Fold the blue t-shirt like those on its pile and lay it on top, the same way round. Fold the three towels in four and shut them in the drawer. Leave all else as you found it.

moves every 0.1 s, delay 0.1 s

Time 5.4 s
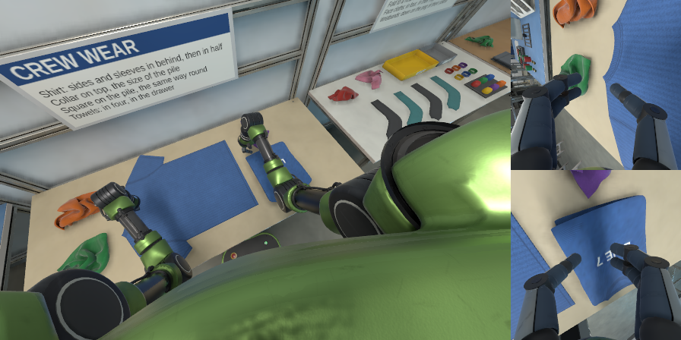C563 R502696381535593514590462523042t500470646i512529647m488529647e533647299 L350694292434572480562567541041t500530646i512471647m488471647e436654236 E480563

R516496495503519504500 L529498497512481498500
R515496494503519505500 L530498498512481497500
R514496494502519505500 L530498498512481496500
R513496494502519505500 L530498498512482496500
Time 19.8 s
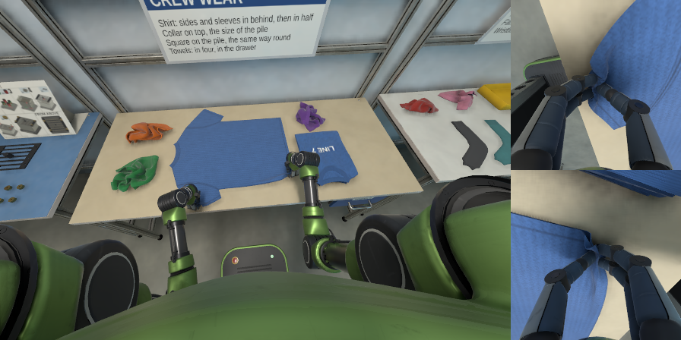C560 R548705364500600500543500410001t500492647i512510647m488509648e555655262 L428705320500600500517500599000t500509646i512494647m488491647e451653221 E494560

Rt500525487i500485492m500483491 Lm500506499
R500503499t500535477i500476486m500473485 Lm500506500
Rt500537474i500473485m500471483 Lm500501499
Lt500485493i500513494m500510495
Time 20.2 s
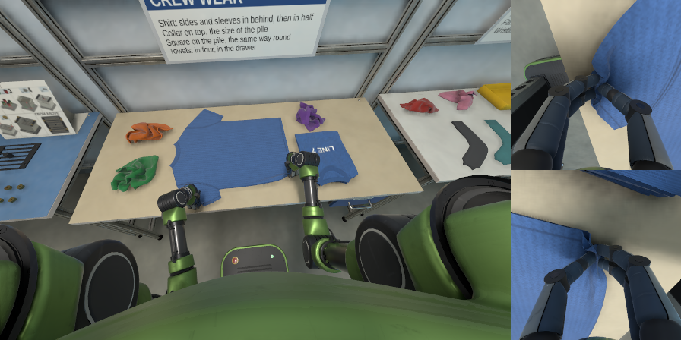C560 R548705363500600500543501410000t500493646i512509646m488508647e555655261 L428705320500600500517500599000t500512646i512497648m488496647e451653220 E494560

Lt500473485i500522488m500519489
Lt500466477i500528482m500526484
L500501499
L500501499
L500502499t500468479m500523486
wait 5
L500503499
hold
L500502499
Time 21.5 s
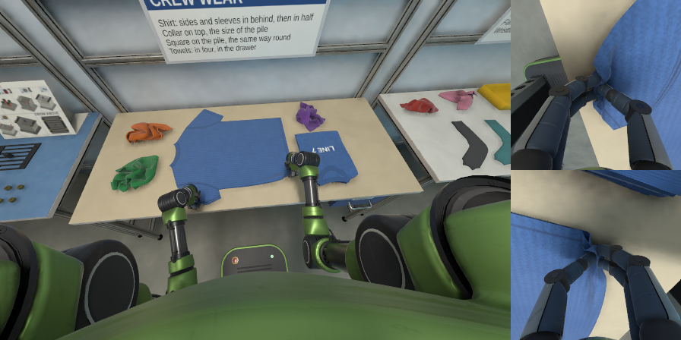C560 R548705363499600500543501410000t500493646i512509646m488508647e555655261 L428705320500600500517500599000t500509645i512498647m488498645e451653220 E494560

hold
R501503499
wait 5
L500503499
hold
hold
R500500499 L500500499
R500497499 L500497499
R500493499500500499500 L500493499500499500500
R501490498 L500490499
R501489498 L500489499
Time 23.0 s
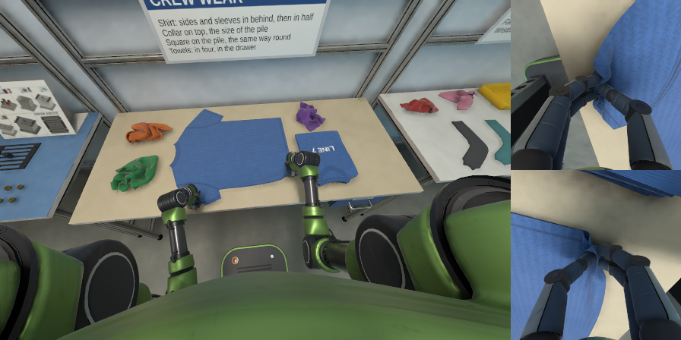C560 R548704363500600500543500410000t500493646i512509646m488508647e555655261 L428705320500600500516500599000t500509645i512498647m488498645e451653220 E494560

R500490498 L500489499
R500493499
hold
hold
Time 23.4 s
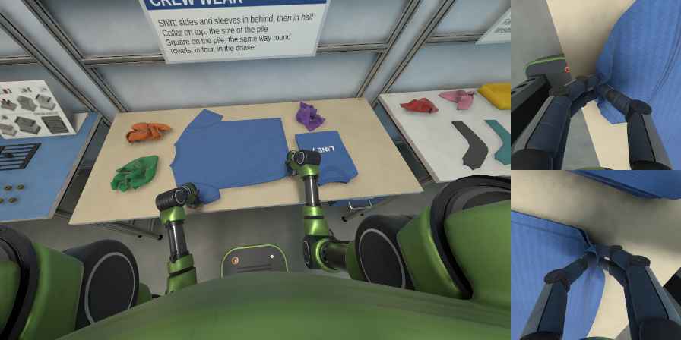C560 R548701363500600500544500410000t500493646i512509646m488508647e555655261 L428701320500600500516500599000t500509645i512498647m488499645e451653220 E494560

hold
hold
R501499492 L501499492
R501499485 L502498485
